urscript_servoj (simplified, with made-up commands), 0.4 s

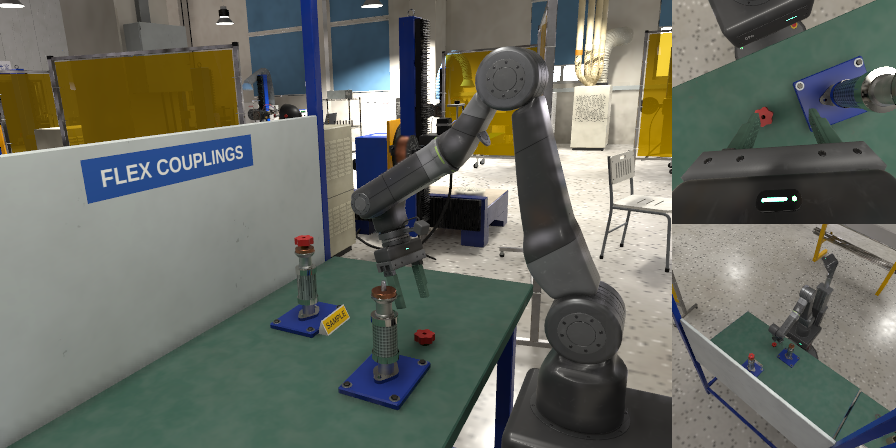R joints 1 25 96 6 77 13, 403 -52 134, -32 11 -94, 29 96 1, 70. Torso joints 392. Base. Camera 11 912 580, 50 -83 -26, -86 -50 -5
servoj([0.0252, 0.4429, 1.6811, 0.0997, 1.3504, 0.2345])
rq_move(93)
set_torso([0.392])
set_base([0.000, 0.000, 0.0000])

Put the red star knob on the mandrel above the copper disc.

servoj([0.0356, 0.4253, 1.8662, -0.0325, 0.9546, -0.2762])
